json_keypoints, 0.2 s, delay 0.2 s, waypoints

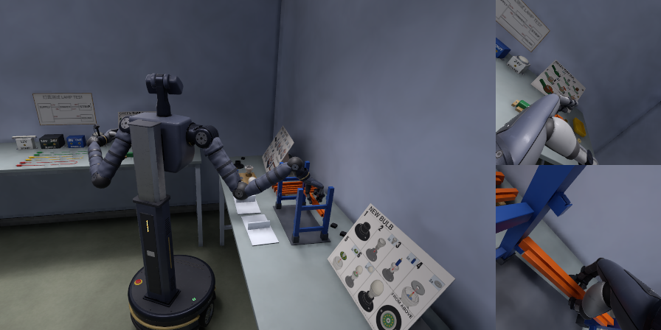R 111 -794 124, -20 -13 -97, 50 -87 2, 16, tips 15 29 124, 24 61 125, 6 60 125, -10 43 56, -22 42 51. L 302 488 273, 77 -63 -5, -64 -77 -10, 96, tips 15 12 123, 21 -106 124, 4 -106 125, -13 -107 122, -28 -104 102. Base. Camera -1248 -883 855, 88 29 -38, 32 -95 3
{"right": {"points": [134.6, -777.7, 240.6, 101.5, -777.8, 123.9, 119.6, -809.4, 124.4], "thumb": [15.0, 28.8, 124.4], "index": [23.6, 60.5, 125.0], "middle": [5.9, 59.8, 125.0], "ring": [-9.9, 42.9, 55.6], "little": [-21.8, 41.7, 51.1]}, "left": {"points": [209.7, 563.9, 279.3, 265.5, 443.5, 267.3, 339.2, 532.3, 278.5], "thumb": [15.0, 12.0, 123.1], "index": [21.1, -105.6, 124.2], "middle": [4.0, -106.2, 125.3], "ring": [-12.6, -106.9, 121.5], "little": [-28.1, -104.4, 102.2]}, "base": [0.0, 0.0, 0.000]}

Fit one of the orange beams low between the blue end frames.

{"right": {"points": [133.8, -778.2, 238.7, 105.0, -784.2, 121.9, 116.0, -803.3, 122.2], "thumb": [15.9, 28.8, 124.4], "index": [23.6, 60.5, 125.9], "middle": [5.9, 58.8, 125.0], "ring": [-10.1, 43.2, 55.5], "little": [-21.4, 41.7, 51.1]}, "left": {"points": [209.1, 564.7, 279.5, 264.9, 444.2, 267.5, 338.6, 533.1, 278.7]}, "base": [0.0, 0.0, -0.001]}
